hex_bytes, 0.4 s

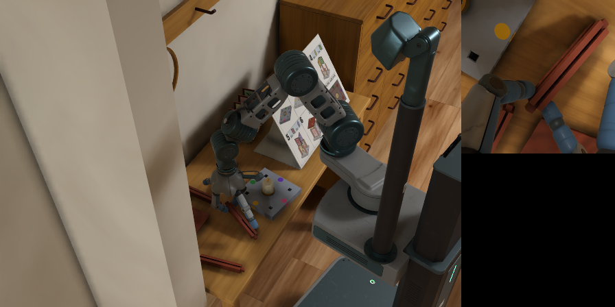R -79 1365 1166, 0 100 0, -77 0 -64, 17, tips 0 -19 157, 120 0 142, 0 18 157, -120 0 142. Base. Camera 2224, -4 70 72, 100 6 0

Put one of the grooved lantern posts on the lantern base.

9A77FA4D3800800800E948008008008128007F88008008007EE8007F8800800800
